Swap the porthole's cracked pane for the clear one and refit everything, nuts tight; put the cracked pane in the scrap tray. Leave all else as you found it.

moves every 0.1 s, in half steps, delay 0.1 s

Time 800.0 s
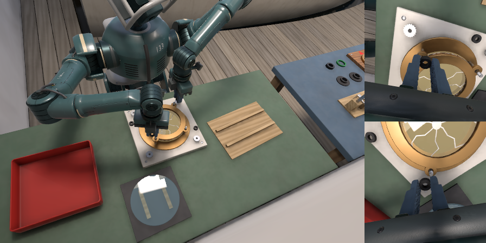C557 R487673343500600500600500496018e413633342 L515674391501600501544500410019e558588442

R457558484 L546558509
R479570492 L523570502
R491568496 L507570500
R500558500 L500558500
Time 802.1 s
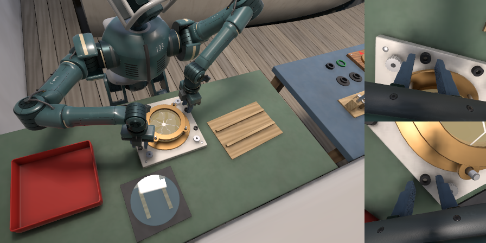C557 R477689341500600499600500498035e403641341 L524690393502600501542500409035e567595438

R519444561475460497500 L491450475503580486500
R524472572471454495500 L489464467501600483500
R524500570470454493500 L488474462497610480500
R517524550480466494500 L489488460493612481500
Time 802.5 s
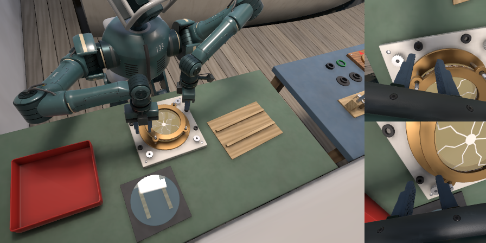C557 R481677352504598483598499522035e407633342 L523679388511599500492501400035e566595436

R511534529491482496500 L485500457491610482500
R504532510497494499500 L485510460489602486500e507518481
R502524503 L485518465489590490500e513520487
R500512500 L491526478491562494500
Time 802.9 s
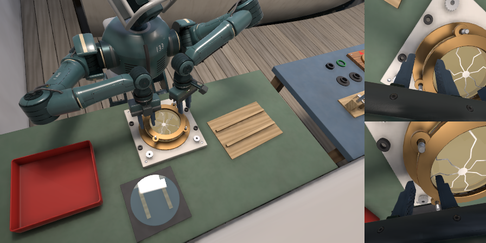C557 R483683359510596474593500538035e410634341 L520678379517597484425502434035e567598431

L494532487495534496500
L497530495
R500500500 L499522498
L501512502
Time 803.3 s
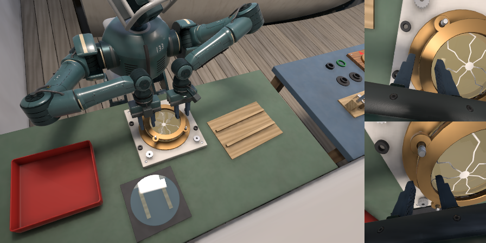C557 R483685359510596474593500538035e410635341 L519684376513596476408503460035e569602428

L501504502498500501500
hold
L500500500
R500500500500500500476 L499500498500500500476
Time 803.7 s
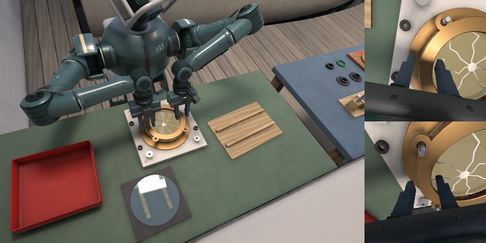C557 R483685359510596474593500538035e410635341 L519685376513596475408502460035e569602427

R499500498500498500500
L497498499500502500500
L498498501
hold
